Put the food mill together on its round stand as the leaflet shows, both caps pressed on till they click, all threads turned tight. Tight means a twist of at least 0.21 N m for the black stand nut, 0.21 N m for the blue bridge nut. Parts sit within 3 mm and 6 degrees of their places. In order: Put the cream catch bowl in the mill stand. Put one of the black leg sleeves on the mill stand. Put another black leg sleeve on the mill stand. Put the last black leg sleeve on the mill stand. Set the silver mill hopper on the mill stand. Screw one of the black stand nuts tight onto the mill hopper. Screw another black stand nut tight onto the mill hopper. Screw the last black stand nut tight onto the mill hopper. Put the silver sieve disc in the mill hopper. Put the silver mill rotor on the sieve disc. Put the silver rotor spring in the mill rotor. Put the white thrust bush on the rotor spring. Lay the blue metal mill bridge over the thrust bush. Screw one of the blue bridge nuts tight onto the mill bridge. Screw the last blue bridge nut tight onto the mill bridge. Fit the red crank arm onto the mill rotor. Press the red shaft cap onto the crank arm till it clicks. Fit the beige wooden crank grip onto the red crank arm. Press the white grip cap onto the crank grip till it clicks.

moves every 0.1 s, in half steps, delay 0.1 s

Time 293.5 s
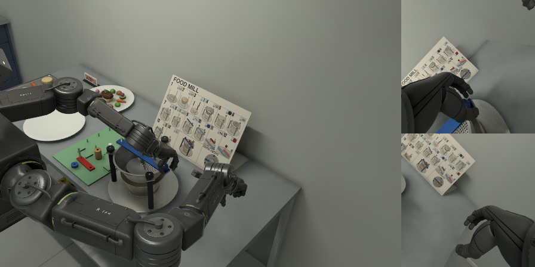C537 R533711448500600500559500581040t513513604i520565605m505566605r492534555l482533550e487654363 L485719487500600500427500431028t513481604i520441605m505440605r491466556l482467550e401663509

L447500544e461486549
L444500522t496498500e470472538
L466500486t495495499e493494509
L497498454t498498500e516510480
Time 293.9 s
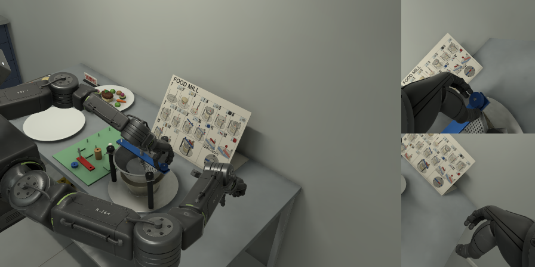C537 R533711449500600500559500581040t513513604i520565605m505566605r492534555l482533550e487654363 L478719494501600500427500431029t513482605i520441605m506441605r491466556l482467550e395660517

L530498442e537520454
L548498448e544514443
L546500477t501500500
L529498511
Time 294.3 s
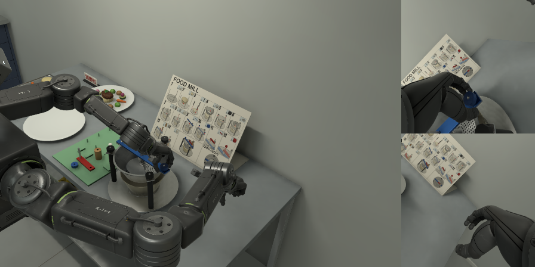C537 R533711449500600500559500581040t513513604i520565605m505566605r492534555l482533550e487654363 L481719489500600500428500431031t512481605i520439605m505437606r491466556l482467550e400662512

L495498543
L465498560
L445500544e461482549
L444500522t495498500e470466538
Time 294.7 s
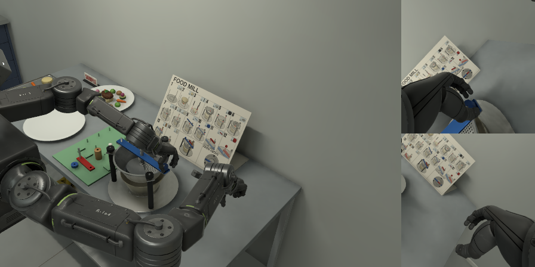C537 R533711448500600500559500581040t513513604i520565605m505566605r492534555l482533550e487654363 L482719492500600500427500431032t518485605i520441605m506440605r491466556l482467550e397663515

L468500485t494495499e496462504
L499500456t498498500e523478473
L530498446t500499500e539492453
L545498453t501500500
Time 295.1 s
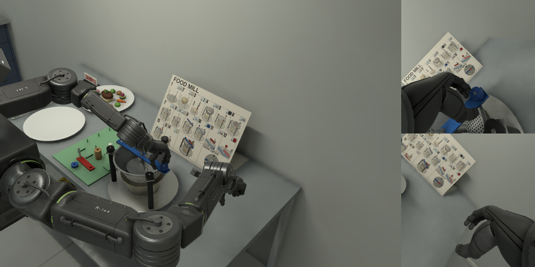C537 R533711449500600500559500581040t513513604i520565605m505566605r492534555l482533550e487653363 L478719492500600500428500431030t512481604i520437606m506441605r491466556l482467550e398658514

L540498479
L525498507
L494496539
L468498552
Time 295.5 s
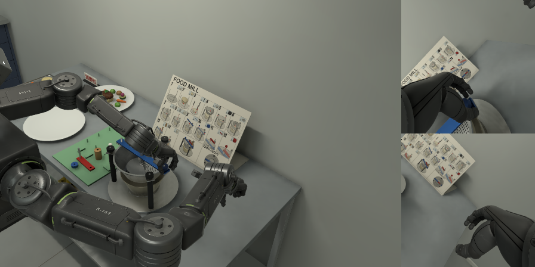C537 R533711448500600500559500581040t513513604i520565605m505566605r492534555l482533550e487653363 L484719488500600500427500431028t512481604i520441605m506440605r491466556l482467550e401659510

L450498540
L448500522
L463498508t496495499
Lt499498500
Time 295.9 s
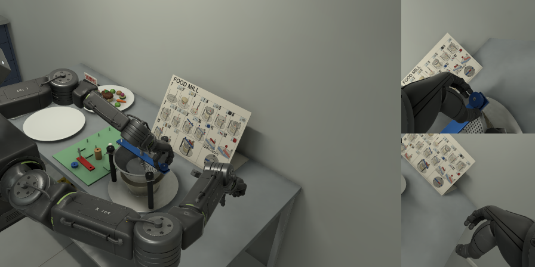C537 R533711448500600500559500581040t513513604i520565605m505566605r492534555l482533550e487653363 L478719494500600500427500431029t513482605i520441605m506441605r491466556l482467550e396658517

L491498495
L496498496t501500500
hold
hold
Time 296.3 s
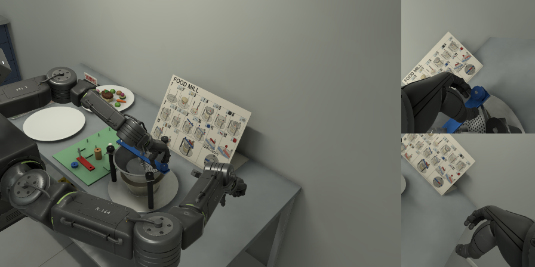C537 R533711448500600500559500581040t513513604i520565605m505566605r492534555l482533550e487654363 L476719494500600500427500431028t512480604i520441605m506441605r491466556l482467550e395658517

L504498479
L516498460e527520469
L533498450e539526453
L545500457e539524449
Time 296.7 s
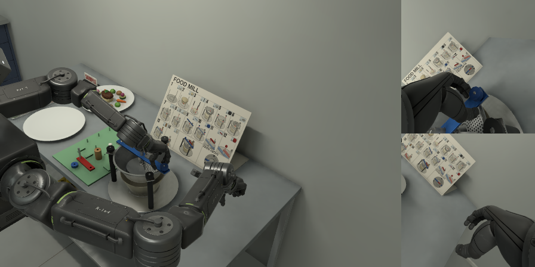C537 R533711449500600500559500581040t513513604i520565605m505566605r492534555l482533550e487653363 L478719491500600500428500431030t513481604i520436606m506441605r491466556l482467550e398660514

L542500479i500506499
L525500507
L494498537
L466498552i500499500
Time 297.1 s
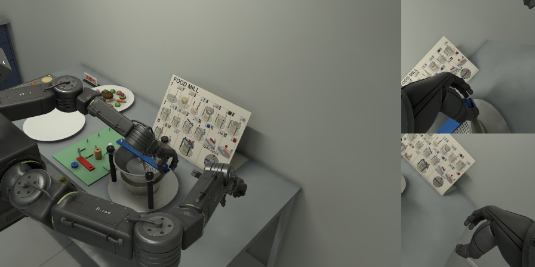C537 R533711448500600500559500581040t513513604i520565605m505566605r492534555l482533550e487653363 L484719488500600500427500431028t513481604i520441605m506440605r491466556l482467550e401662510

L450500542e461510547
L450500520t497498500e468518536
L475500491t496495499
L502498468t499498500
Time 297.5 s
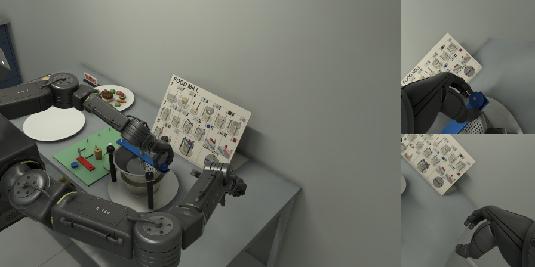C537 R533711449500600500559500581040t513513604i520565605m505566605r492534555l482533550e487653363 L478719494500600500427500431029t513482605i520440605m506441605r491466556l482467550e395664517

L519498470
L518498484i500501500
L510498497t500501500
hold
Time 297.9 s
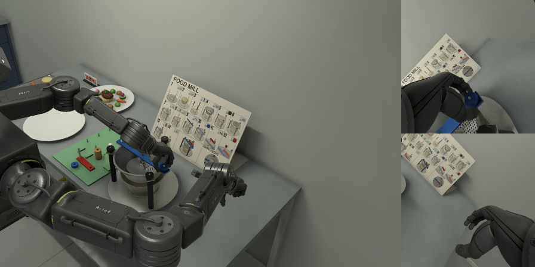C537 R533711448499600500559500581040t513513604i520565605m505566605r492534555l482533550e487653363 L481719490500600500428500431028t512480604i520440605m506440605r491466556l482467550e398664513

hold
hold
hold
hold
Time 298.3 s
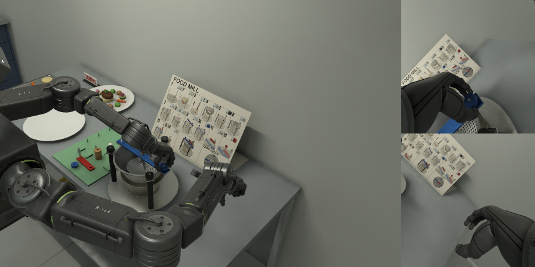C537 R533711448500600500559500581040t513513604i520565605m505566605r492534555l482533550e487653363 L481719491500600500427500431029t512481604i520440605m506440605r491466556l482467550e398664513

hold
Lt500497500i500502500m500502500
Lt500495500i500504500m500505500
hold
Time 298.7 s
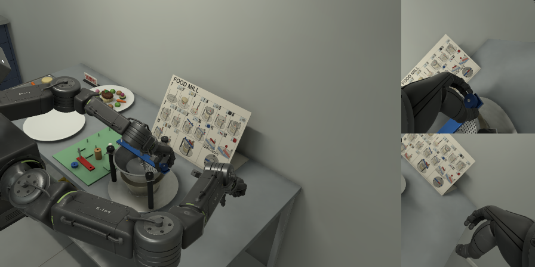C537 R533711448500600500559500581040t513513604i520565605m505566605r492534555l482533550e487653363 L481719491500600500427500431027t512480604i520441605m506441605r491466556l482467550e398664513

Lt500501500i500504500m500505500
Lt500495499i500501500m500502499
Lt501485496i499505498m499506497r500500498l500500498
Lt502476492i499509497m499509496
Lt502475492i499510497m499511496r500500497
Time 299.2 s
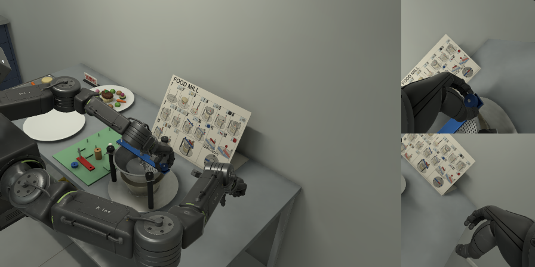C537 R533711448500600500559500581040t513513604i520565605m505566605r492534555l482533550e487653363 L481719491500600500427500431022t513478604i520444605m505444605r491466555l482467549e398664513

L496498500500502500500t501484495i499506498m500507497l501500498
L498498500500516500500m500508497r500500498
L498498500500530500500r500500498l501500498
L496498500500542498500r500500498l500500498
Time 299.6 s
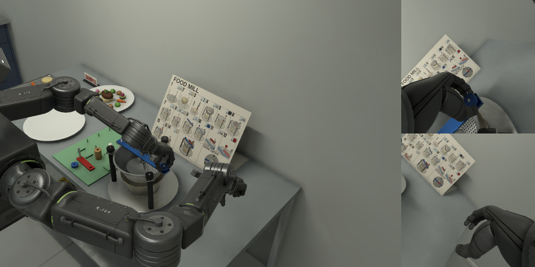C537 R533711448500600500559500581040t513513604i520565605m505566605r492534555l482533550e487653363 L481719491500600500425500434021t513478604i520444605m505444605r492466552l483467547e397664514

L496498500500548498500t500483495i499507499r500500498
L498498500500550498500t499481494i499509498m500509497r500500498l500500498
L498498498500550500500t498478492i499510497r500500498
L498498498500548500500t498477492i499511497m500510496r500499498l500499498
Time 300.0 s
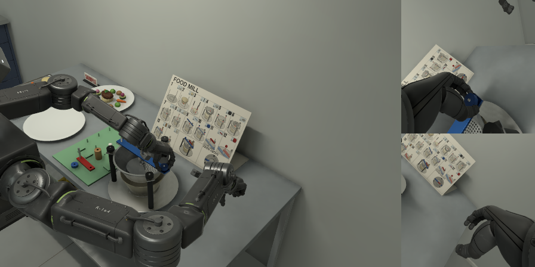C537 R533711448500600500559500581040t513513604i520565605m505566605r492534555l482533550e487653363 L481719491500600500411500455021t515478604i519444605m505445605r492466550l482467545e393665519

L498498498500546500500r500499498e486494516
L498498500500542500500t497478492
L498498498500542500500
L498498498500540500500
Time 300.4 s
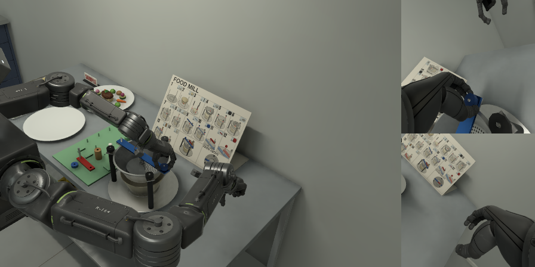C537 R533711448500600500559500581040t513513604i520565605m505566605r492534555l482533550e487653363 L481719491500600500403500476021t515478604i519444605m504445605r492465548l482466543e391664521

L498498496500542498500
L498498496500542498500
L498496496500540498500t496478492m501508497r500499499l500499499
L498496496500532500500
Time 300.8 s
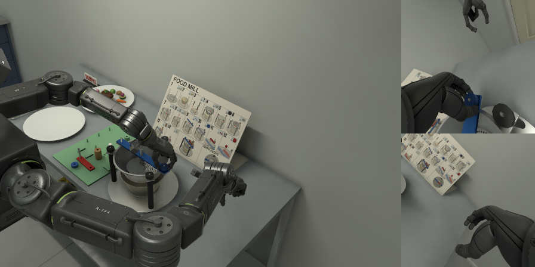C537 R533711448500600500559500581040t513513604i520565605m505566605r492534555l482533550e487654363 L481719491500600501400500501020t514477604i519444605m504446604r492465548l482466543e389665523

L498498496498524500500
L497498494498518500500
L497498494500516500500
L497498494500516500500
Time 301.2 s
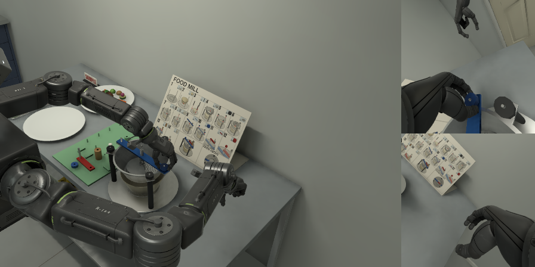C537 R533711448500600500559500581040t513513604i520565605m505566605r492534555l482533550e487654363 L481719491500600500401500514020t514477604i519443605m505446605r492465547l482465542e389665523

L497498494500516500500
L497498494500516500500
L495498494500514500500t495478492m500506497r499499500
L495498494500514500500
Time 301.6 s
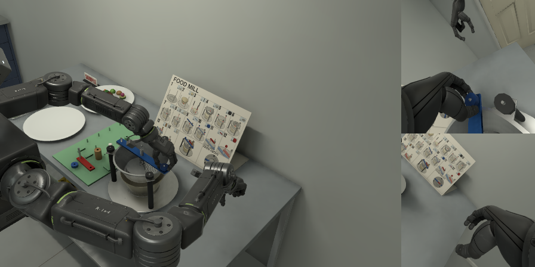C537 R533711448500600500559500581040t513513604i520565605m505566605r492534555l482533550e487654363 L481719491500600500403500522020t514477604i519443605m505447604r492465547l482465542e389666523

L495498494500514500500
L495498494500516500500e502500498
L495496494498516500500
L497496494500516500500
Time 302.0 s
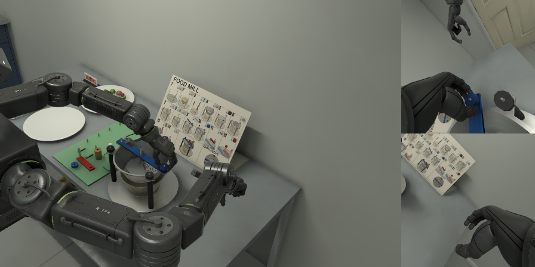C537 R533711448500600500559500581040t513513604i520565605m505566605r492534555l482533550e487654363 L481719491501600501404500529020t513477604i519443605m505447604r491464547l482465542e388666523

L495498492500514500500
L495498492500514500500t494478492i500512496
L495498492500514500500
L495498492500516500500
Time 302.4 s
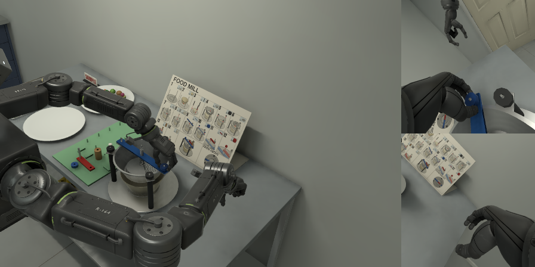C537 R533711448500600500559500581040t513513604i520565605m505566605r492534555l482533550e487654363 L481719491501600500407501536020t513477604i519443605m505447604r491464547l482465542e389667523

L495496492500516500500
L495496492498516500500
L495496492498516502500
L495498492500516500500
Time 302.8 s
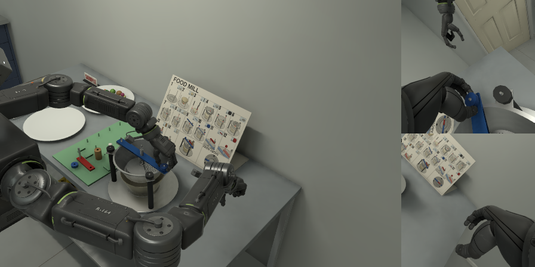C537 R533711448500600500559500581040t513513604i520565605m505566605r492534555l482533550e487654362 L481719491501600500410501543020t512477604i520443605m505447604r491464547l482465542e389668523

L495498492500516500500
L495498492500516500500
L495496492500516500500
L495496492500516502500
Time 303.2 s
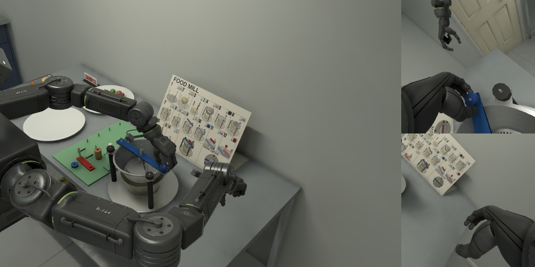C537 R533711448500600500559500581040t513513604i520565605m505566605r492534555l482533550e487654362 L481719491501600500413501550020t512477604i520443605m505447604r491464547l482465542e389669522

L495496492500516502500
L493498493500516500500
L493498493500516500500m501505498
L493498493498516500500
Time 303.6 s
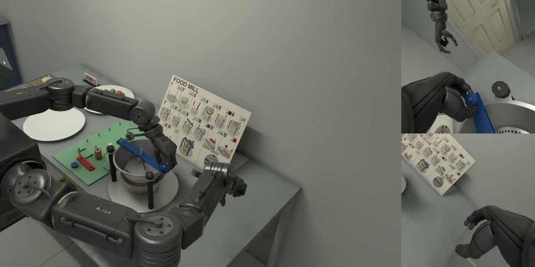C537 R533711448500600500559500581040t513513604i520565605m505566605r492534555l482533550e487654362 L481719492501600500417500556020t512477604i520443605m505447604r491464547l482465542e390670521

L493496493498516500500
L493498491500524500500
L493498491500530500500
L496498498500498500500
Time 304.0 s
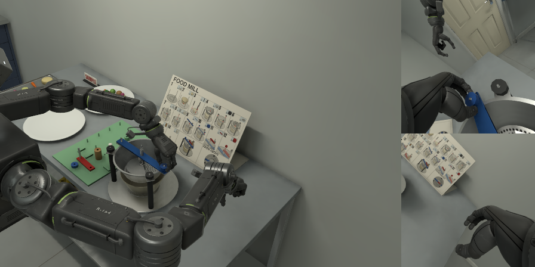C537 R533711448500600500559500581040t513513604i520565605m505566605r492534555l482533550e487654362 L481719492501600500421501562020t512477604i520443605m505447604r491464547l482465542e391671521

hold
hold
hold
hold
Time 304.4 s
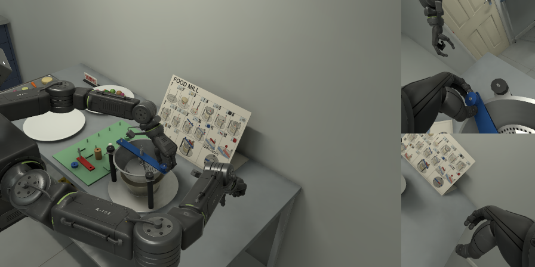C537 R533711448500600500559500581040t513513604i520565605m505566605r492534555l482533550e487654362 L481719492501600500421501561020t512477604i520443605m505447604r491464547l482465542e390672521

Lt496484495i499510498m500504499
Lt499495499i499503500m500501500
Lt500501500i500499500m500499500
Lt500501500i500499500m500499500
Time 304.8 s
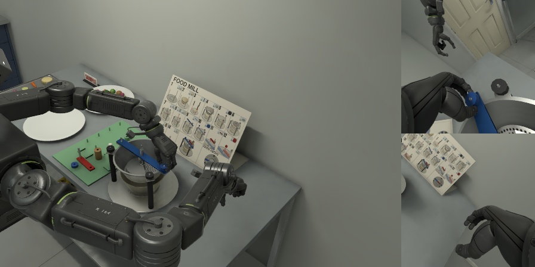C537 R533711448500600500559500581040t513513604i520565605m505566605r492534555l482533550e487654363 L481719492501600500421501561021t512478604i520442606m505446605r491464547l482465542e391671520

L494498497t499502500i500498500m500498500
Lt499502500i500498500m500497500
Lt500506500i500494500m500493500r500501501l500500501
Lt500506500m500491500r500500503l500501503
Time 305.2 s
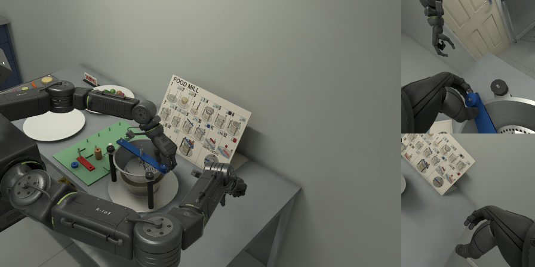C537 R533711448500600500559500581040t513513604i520565605m505566605r492534555l482533550e487654363 L481719491501600500421501561026t512480604i520440605m505443605r491464547l482465542e390672521

Li500497500m500492500r500502505l501502505
Lm500496500r500501503l500501503
L498496500t501501500m500499500r501502503
L498486500m500501500r501501503l500500501
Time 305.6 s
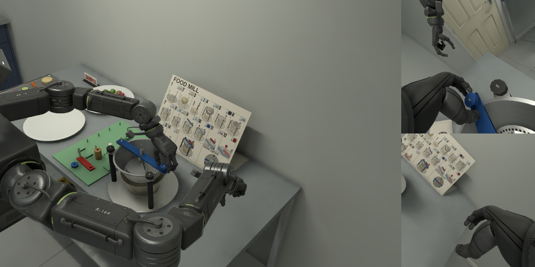C537 R533711448500600500559500581040t513513604i520565605m505566605r492534555l482533550e487654363 L481719491501600500421501561038t512486604i520436605m505435605r491466552l481467546e390672521

L496474500
L496468498r500500503l501501503
L496468498
L496478498
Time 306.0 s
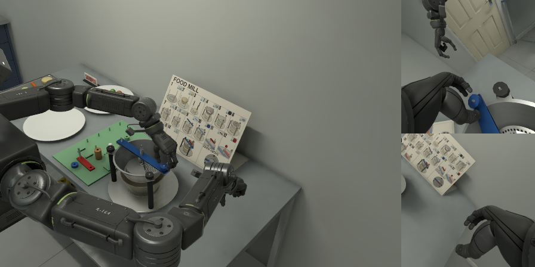C537 R533711448500600500559500581040t513513604i520565605m505566605r492534555l482533550e487654363 L481716491501600500421501561038t513486604i520436605m505436605r492467555l482467548e390670521

Ll500500501
L496494500
hold
hold
L490490503
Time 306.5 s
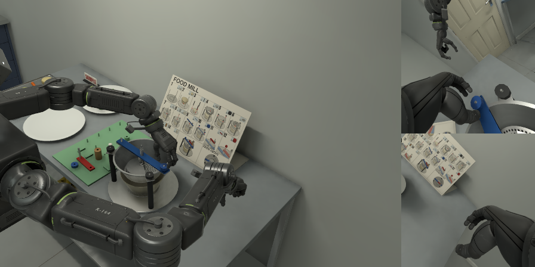C537 R533711448500600500559500581040t513513604i520565605m505566605r492534555l482533550e487654363 L481714491501600500421501561038t513486604i520436605m505436605r492466556l482467550e390669521

L481480506
L456472517
L427468528e439478551
L390470545
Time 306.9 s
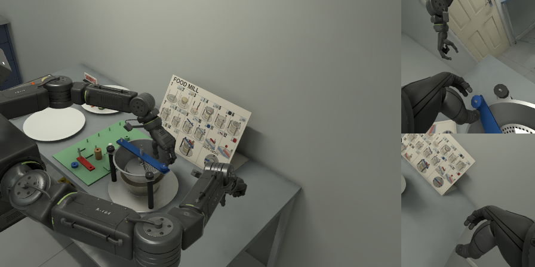C537 R533711448500600500559500581040t513513604i520565605m505566605r492534555l482533550e487654363 L478711493501600500421501561038t513486604i520436605m505436605r492466556l482467550e386667526

L361476556500502500500
L342486564
L332494567e342500562
L329504570498504502500e334502549
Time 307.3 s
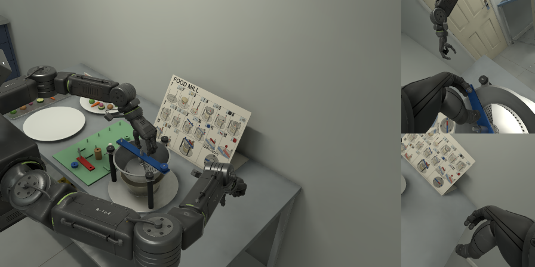C537 R533711448500600500559500581040t513513604i520565605m505566605r492534555l482533550e487654363 L457708502502600501421501562038t513486604i520436605m505436605r492466556l482467550e364666538

L329514570
L329526568
L331534567500504502500
L332548567e339510486
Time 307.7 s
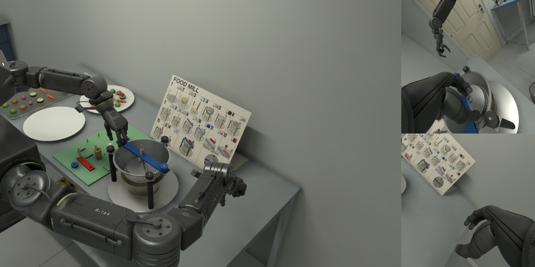C537 R533711448499600500559500581040t513513604i520565605m505566605r492534555l482533550e487655363 L430710513502600500422502563038t513486604i520436605m505436605r492466556l482467550e336667542

L336560565500504504500
L344578562
L355596557498504504500
L375614550
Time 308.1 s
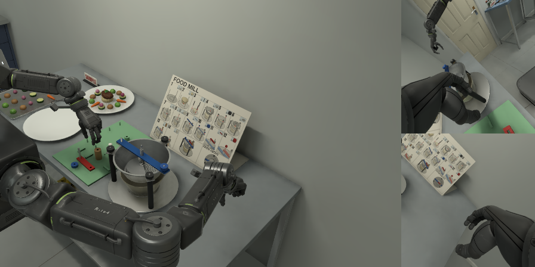C537 R533711448500600500559500581040t513513604i520565605m505566605r492534555l482533550e487654363 L408718522501600500423501564038t513486604i520436605m505436605r492466556l482467550e318668539

L398624540500504502500
L425622529
L452612518
L473590509
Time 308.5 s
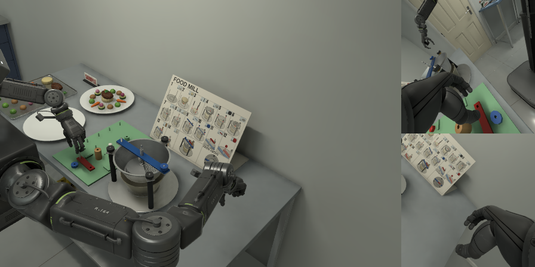C537 R533711448500600500559500581040t513513604i520565605m505566605r492534555l482533550e487654363 L390739530501600499424501565038t513486604i520436605m505436605r492466556l482467550e305673533

L486570504
L494548501e512514503
L496530498e513506505
L498516498
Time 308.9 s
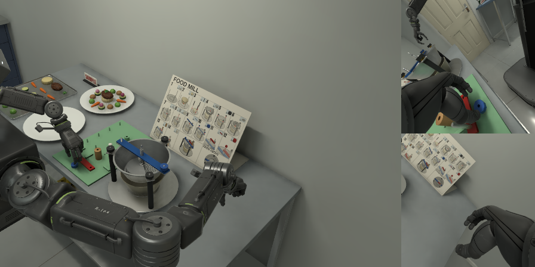C537 R533711448500600500559500581040t513513604i520565605m505566605r492534555l482533550e487654363 L388750531500600500424500565038t513486604i520436605m505436605r492466556l482467550e306676533

L498508498
hold
hold
hold
